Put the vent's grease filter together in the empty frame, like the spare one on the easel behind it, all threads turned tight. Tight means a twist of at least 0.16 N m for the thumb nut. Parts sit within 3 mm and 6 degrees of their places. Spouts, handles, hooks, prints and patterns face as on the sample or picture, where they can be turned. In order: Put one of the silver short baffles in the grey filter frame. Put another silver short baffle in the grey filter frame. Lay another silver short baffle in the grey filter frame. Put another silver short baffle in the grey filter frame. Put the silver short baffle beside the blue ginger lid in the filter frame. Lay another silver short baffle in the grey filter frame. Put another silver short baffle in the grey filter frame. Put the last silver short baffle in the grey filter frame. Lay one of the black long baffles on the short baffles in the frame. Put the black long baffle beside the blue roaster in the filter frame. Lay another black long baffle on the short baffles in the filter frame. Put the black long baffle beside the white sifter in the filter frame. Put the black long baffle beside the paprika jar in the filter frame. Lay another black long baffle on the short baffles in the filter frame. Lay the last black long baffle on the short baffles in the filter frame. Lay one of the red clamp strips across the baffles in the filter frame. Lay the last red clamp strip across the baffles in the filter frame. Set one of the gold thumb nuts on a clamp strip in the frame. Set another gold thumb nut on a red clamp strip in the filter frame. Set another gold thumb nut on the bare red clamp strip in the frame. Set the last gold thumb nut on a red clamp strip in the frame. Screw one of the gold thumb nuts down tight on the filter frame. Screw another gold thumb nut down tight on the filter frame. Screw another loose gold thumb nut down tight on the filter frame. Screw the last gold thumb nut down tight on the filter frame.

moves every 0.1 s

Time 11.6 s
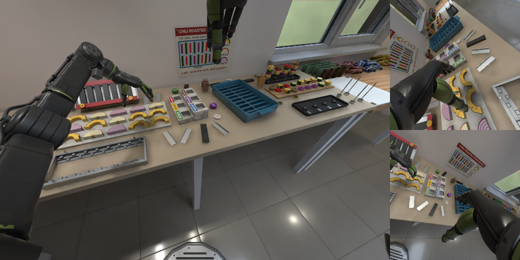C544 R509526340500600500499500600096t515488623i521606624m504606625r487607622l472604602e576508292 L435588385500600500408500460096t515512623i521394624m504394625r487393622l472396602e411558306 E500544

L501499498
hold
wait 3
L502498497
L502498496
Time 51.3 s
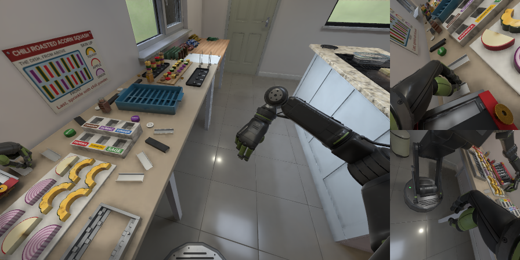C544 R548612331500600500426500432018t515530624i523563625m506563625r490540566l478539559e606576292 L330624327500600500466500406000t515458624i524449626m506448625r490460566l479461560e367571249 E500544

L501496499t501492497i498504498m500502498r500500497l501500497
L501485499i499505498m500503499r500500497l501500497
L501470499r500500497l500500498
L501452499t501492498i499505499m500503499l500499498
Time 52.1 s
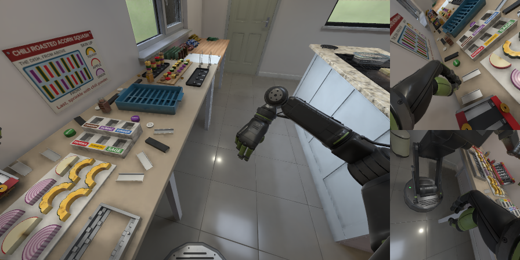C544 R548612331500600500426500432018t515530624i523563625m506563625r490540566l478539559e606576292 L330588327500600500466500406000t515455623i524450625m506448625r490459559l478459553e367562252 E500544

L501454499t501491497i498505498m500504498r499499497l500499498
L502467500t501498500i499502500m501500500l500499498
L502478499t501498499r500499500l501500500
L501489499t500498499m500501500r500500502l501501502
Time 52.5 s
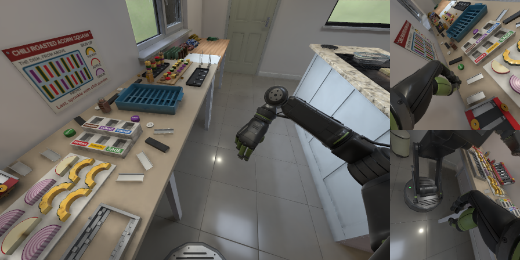C544 R548612331500600500426500432018t515530624i523563625m506563625r490540566l478539559e606576291 L330575327501600500466500406000t515457624i524449626m507447625r490458557l479458552e368557259 E500544

L501496499i499502499r500501503
Ll500501502
Li500501499
Lr500500501
L502500499
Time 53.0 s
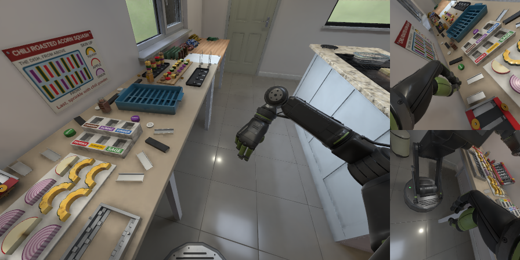C544 R548612331500600500426500432018t515530624i523563625m506563625r490540566l478539559e606576292 L330575327500600500466500406000t514458624i523451625m506448625r490459560l478460554e369556260 E500544

L501508499t501500499i501494501m500499499r500500502l501500501
L500520498t501507500i501490501m500493500l500500502
L499536498501501501500t500512500i501488500m500489500r500500502
L498548499501502501500i500488500m500491501r500500502l500500502
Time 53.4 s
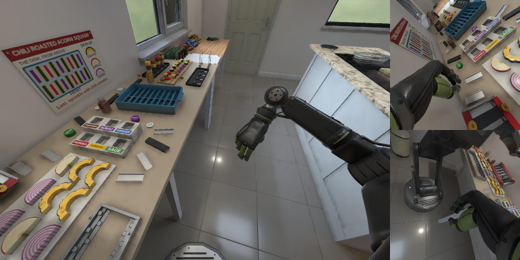C544 R548612331500600500426500432018t515530624i523563625m506563625r490540566l478539559e606576291 L330585327500600500466500406006t515464624i524444626m506441625r490459562l478460556e367561255 E500544

L498552499500502500500t500506500i500492499r500500502
L499549498500502500500i499497499r500500502l500500502
L500542498i500499500r500500502
L500534498501501500500
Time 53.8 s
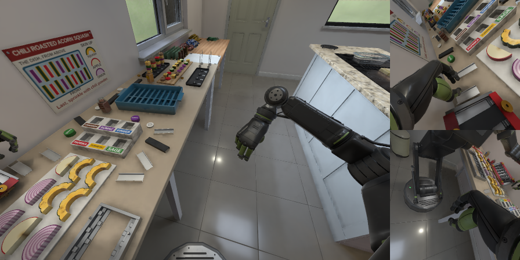C544 R548612331500600500426500432018t515530624i523563625m506563625r490540566l478539559e606576292 L329607327500600500463500407018t515470624i524436625m506437625r490459565l478460558e367567252 E500544

L500523499501501500500r500501501l501501501
L500514499i500501500r500501501
L501507499
hold
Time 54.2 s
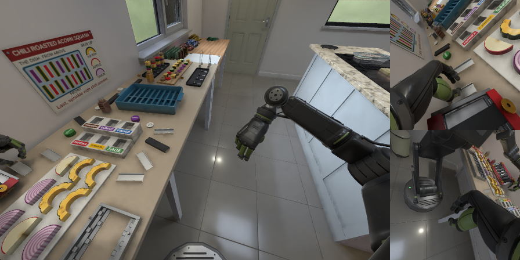C544 R548612331500600500426500432018t515530624i523563625m506563625r490540566l478539559e606576292 L328615328500600501462501407018t515470624i524437626m506437625r490460566l479461559e368569252 E500544

hold
hold
L502485500
L506474506500501500500
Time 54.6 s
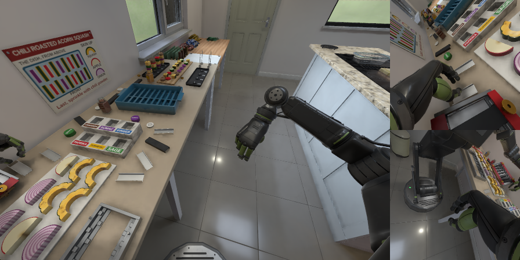C544 R548612331500600500426500432018t515530624i523563625m506563625r490540566l478539559e606576292 L329611328500600501462501407018t515470624i524437626m506437625r490460566l479461559e368569253 E500544

L518478525500502500500
L529492542499503500500
L529507541e512504532
L522518530500502501500
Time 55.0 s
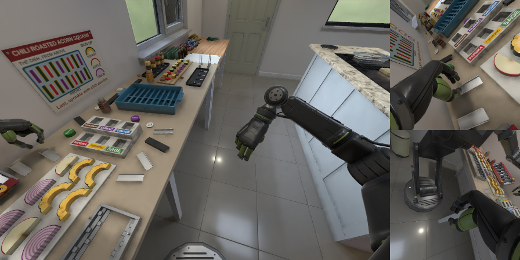C544 R548612331500600500426500432018t515530624i523563625m506563625r490540566l478539559e605576291 L339611344500600499459499409018t515470624i524437626m506437625r490460566l479461559e371570264 E500544

L511520514
L504517503
L501509498
hold
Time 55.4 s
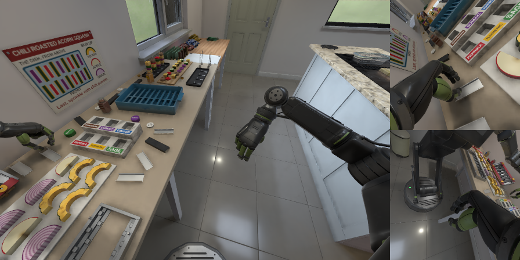C544 R548612331500600500426500432018t515530624i523563625m506563625r490540566l478539559e606576291 L341617346499600500458500409018t515470624i524437626m506437625r490460566l479461559e373572267 E500544

hold
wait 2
L501498499
hold
L501499499
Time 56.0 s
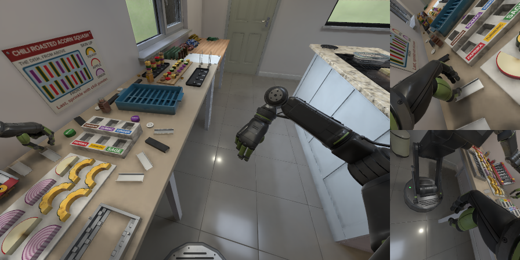C544 R548612331500600500426500432018t515530624i523563625m506563625r490540566l478539559e606576291 L340617347499600500458500409018t515470624i524437626m506437625r490460566l479461559e373572267 E500544

L502501498
L503503498
L503503497
L503503497500499499500
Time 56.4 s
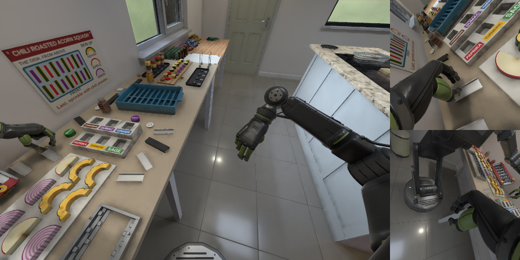C544 R548612331500600500426500432018t515530624i523563625m506563625r490540566l478539559e606576291 L341619346499600500458500409018t515470624i524437626m506437625r490460566l479461559e373573266 E500544

L503504497
L503504498
L502504498
L502503498
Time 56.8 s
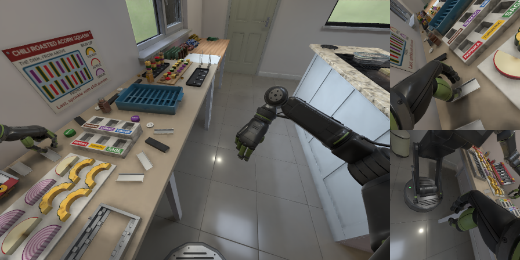C544 R548612331500600500426500432018t515530624i523563625m506563625r490540566l478539559e606576291 L342621346500600500459500409018t515470624i524437626m506437625r490460566l479461559e373574265 E500544

L502504498
L501504498
L501504499
L501504499
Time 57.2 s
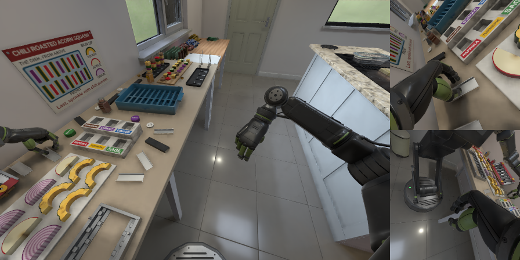C544 R548612331500600500426500432018t515530624i523563625m506563625r490540566l478539559e606576291 L342623346500600500459500409018t515470624i524437626m506437625r490460566l479461559e373575265 E500544

L502504499
L502504499
L502504499
L501504498
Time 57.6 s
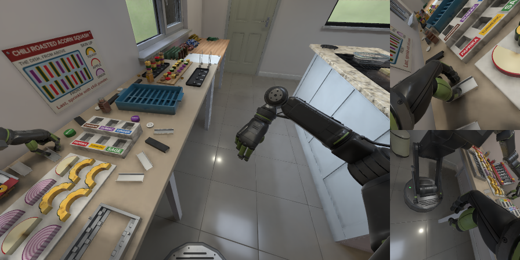C544 R548612331500600500426500432018t515530624i523563625m506563625r490540566l478539559e606576291 L342626346500600500459500409018t515470624i524437626m506437625r490460566l479461559e373576265 E500544

L501504498
L501498499
hold
hold
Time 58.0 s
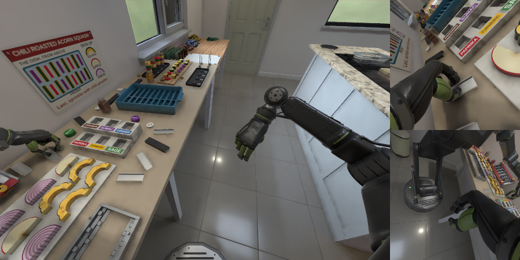C544 R548612331500600500426500432018t515530624i523563625m506563625r490540566l478539559e605576292 L342626346500600500459500409018t515470624i524437626m506437625r490460566l479461559e373577265 E500544

hold
hold
hold
L500497498t500496501i500505500m500505500
L500496499
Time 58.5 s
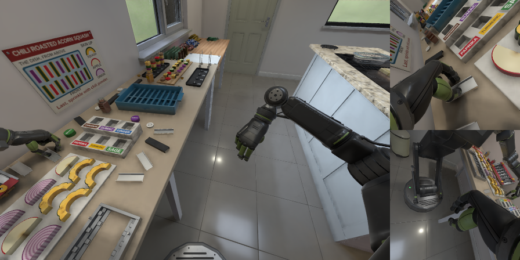C544 R548612331500600500426500432018t515530624i523563625m506563625r490540566l478539559e606576291 L342626346500600500459500409016t515469624i524438626m506438626r490460566l479461559e373577265 E500544

L501496499t500495500i500506500m500506500
Lt500494500i500506500m500506500
Lt500494500i500506500m500506500
L502498498t500495500i500506500m500506500
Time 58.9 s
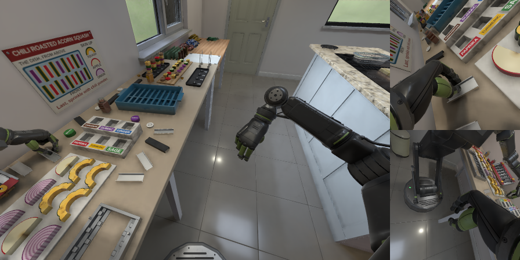C544 R548612331500600500426500432018t515530624i523563625m506563625r490540566l478539559e606576291 L342626346500600500459500409001t515462625i524446626m507446626r490460566l479461559e373576265 E500544

Li499502499m500501499
Lt501493497i499503498m499502498r500500499
Lt501487495i498505497m499505497r500500497l500500497
Lt502484493i499503497m499507496l501500497
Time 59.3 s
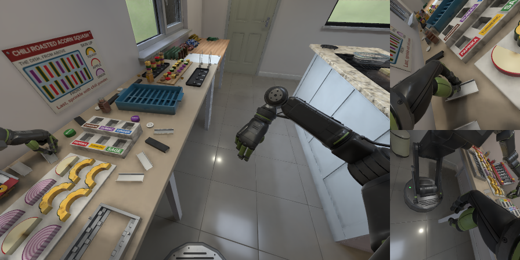C544 R548612331500600500426500432018t515530624i523563625m506563625r490540566l478539559e606576291 L342626345500600500459500409000t514462625i523450625m506447625r490460565l479461559e373576265 E500544

Lt503484494i499502498r500500497
Lt503486495i499504497r500500497l501499498
Li499507497l500500498
Lm500506497r500500497l500500498
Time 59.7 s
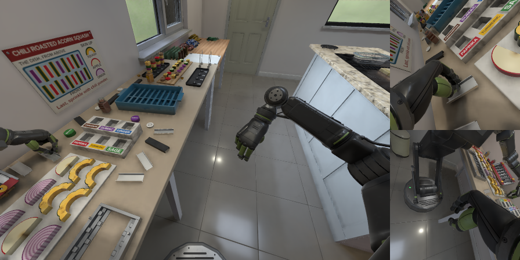C544 R548612331500600500426500432018t515530624i523563625m506563625r490540566l478539559e606576291 L342626345500600500459500409000t515460624i524447625m506447625r490460561l479460555e373576265 E500544

L501498499t501488495l500500498
Lr500499497l500499498
L501491499
L501479499
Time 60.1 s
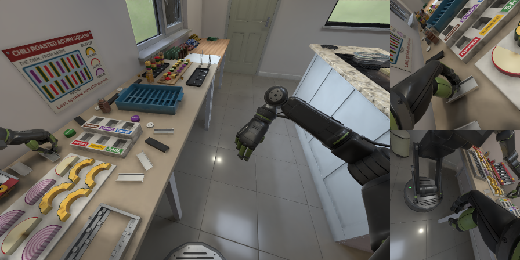C544 R548612331500600500426500432018t515530624i523563625m506563625r490540566l478539559e606576291 L342624346500600500459500409000t515460624i524448625m506448625r490459558l479460553e373576265 E500544

L501463499t501487496r499499498l500499498
L502448500
L502439500
L502438499r500498499
